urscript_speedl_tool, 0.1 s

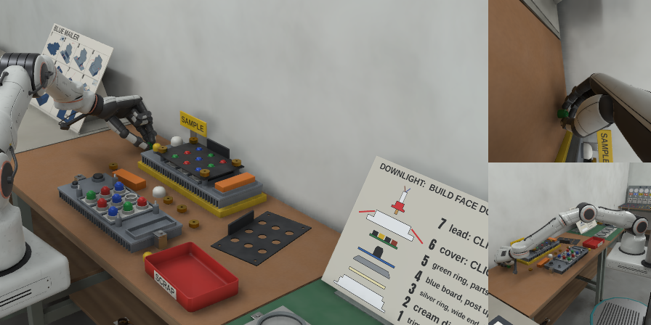R -288 878 2088, 68 72 -15, 34 -13 93, 12, tips 21 48 177, 34 87 179, 9 74 176, -14 60 81, -31 59 73. Base. Camera 909, 1 41 91, 100 -1 0

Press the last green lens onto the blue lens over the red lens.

speedl(in_tool([-0.002, 0.004, -0.003, 0.00, 0.00, 0.00]), a=5)
rq_move(226)
set_thumb([0.001, -0.010, 0.001])
set_index([-0.002, 0.010, 0.001])
set_middle([0.000, 0.010, 0.000])
set_ring([0.000, 0.000, 0.000])
set_little([0.000, 0.000, 0.000])
set_base([0.000, 0.000, 0.00])
